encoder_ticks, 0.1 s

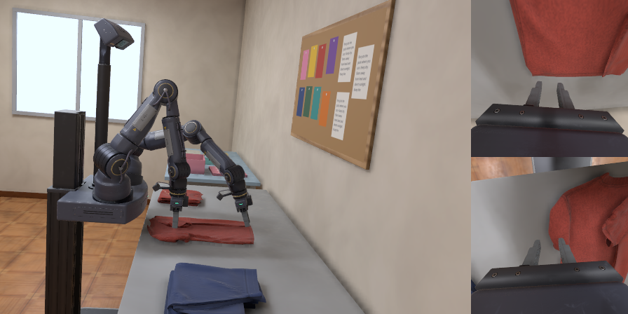R joints -40 45 -48 133 51 21 -47, 323 -182 91, 0 7 -100, 0 100 7, 36. L joints -22 79 15 54 122 -52 -129, 631 -99 85, 34 2 -94, 13 99 7, 30. Torso joints 584. Base. Camera 371 -1739 642, 11 98 -16, 99 -9 10
1587,2565,1498,3560,2626,2288,1515,36,1796,2948,2221,2662,3442,1458,579,30,584,0,0,2048

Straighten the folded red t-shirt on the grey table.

1627,2580,1563,3562,2665,2241,1494,36,1771,3019,2232,2568,3441,1438,568,30,584,0,0,2048
